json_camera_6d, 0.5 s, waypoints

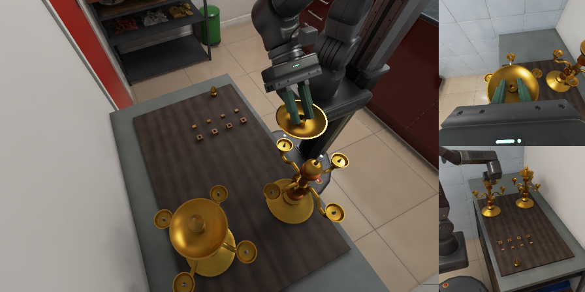R 183 -66 474, 32 93 19, -92 35 -18, 24. Base. Camera 1581, -4 -54 -84
{"arm": {"position": [0.183, -0.066, 0.474], "rotation": [0.231, 0.115, -0.966, -0.919, 0.353, -0.178], "gripper": 0.024}, "base": [0.000, 0.000, 0.000]}

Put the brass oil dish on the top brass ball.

{"arm": {"position": [0.209, -0.015, 0.440], "rotation": [0.231, 0.113, -0.966, -0.919, 0.353, -0.178], "gripper": 0.000}, "base": [0.000, 0.000, 0.000]}
